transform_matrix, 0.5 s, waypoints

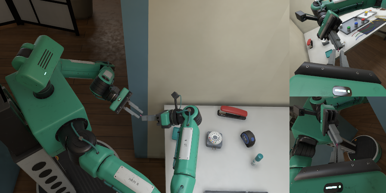R 364 -245 221, -65 67 -36, 68 30 -67, 1. L 354 -212 222, 41 -81 -41, -89 -26 -36, 14. Camera 32 -734 1214, 33 48 -82, 82 -57 -1
right matrix: 0.342 0.677 -0.652 0.364 0.683 0.298 0.667 -0.245 0.646 -0.673 -0.360 0.221; gripper: 0.001
left matrix: -0.185 -0.894 0.409 0.354 -0.518 -0.264 -0.813 -0.212 0.835 -0.363 -0.414 0.222; gripper: 0.014

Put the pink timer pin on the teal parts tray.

right matrix: 0.341 0.677 -0.652 0.377 0.683 0.298 0.667 -0.279 0.646 -0.673 -0.361 0.216; gripper: 0.000
left matrix: -0.194 -0.894 0.404 0.346 -0.516 -0.257 -0.817 -0.188 0.834 -0.367 -0.412 0.227
